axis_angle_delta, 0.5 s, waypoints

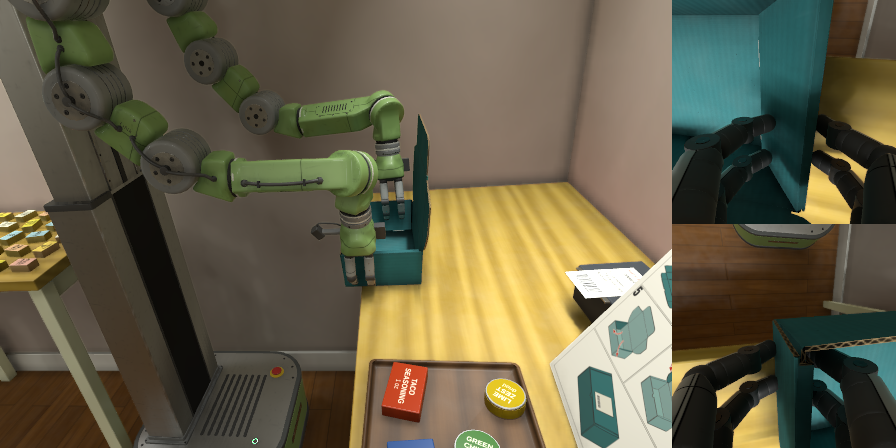R 492 -129 26, 0 20 -98, -3 98 20, 7, tips 18 -13 144, 18 10 144, -18 10 144, -18 -12 144. L 558 103 58, 5 -17 -98, -4 98 -17, 32, tips 19 33 147, 18 -15 145, -18 -19 146, -18 34 146. Base. Camera 574 -867 521, -15 88 -44, 99 12 -10

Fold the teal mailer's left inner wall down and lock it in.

right position: -0.1 0.2 -0.3; rotation: 0.60 0.73 0.33 0.3; gripper: 0.0; thumb: 0.0 0.3 -0.1; index: 0.2 -0.2 -0.1; middle: 0.2 -0.4 -0.2; ring: 0.2 0.4 0.0
left position: 0.0 0.8 -2.5; rotation: -0.89 0.07 0.45 0.4; gripper: 3.0; thumb: 0.0 -0.1 0.0; index: 0.0 0.0 0.0; middle: 0.0 0.1 0.0; ring: 0.0 -0.7 0.0
base: 0.0 0.0 0.0
